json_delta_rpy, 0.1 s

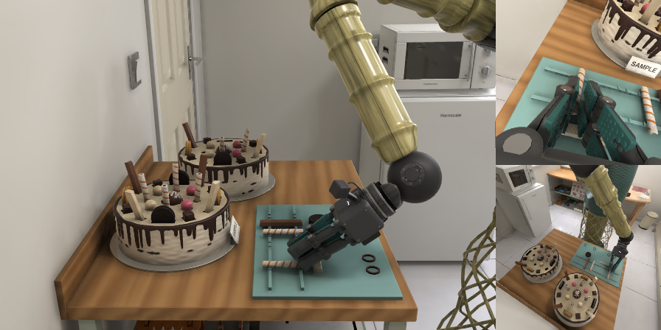R 693 65 47, 75 -25 -62, -32 -95 0, 11. Base. Camera 1002 799 512, -26 -90 -35, -96 28 -2

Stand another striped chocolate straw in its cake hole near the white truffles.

{"arm": {"position": {"x": 0.0, "y": 0.0, "z": 6.0}, "grip": 0.07}}
